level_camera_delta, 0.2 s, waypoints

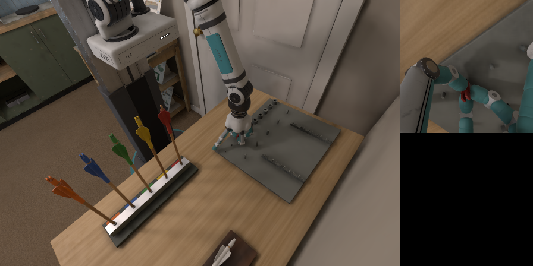R 85 696 544, 0 100 0, 72 0 -70, 8, tips 0 -11 132, 110 -36 132, 7 9 132, -8 11 132, -110 -36 132. Base. Camera 718, -9 76 64, 99 11 0

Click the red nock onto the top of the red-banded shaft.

R494474494500498502492t500504497i494502505m498497498r502497497l506502505 B500500500
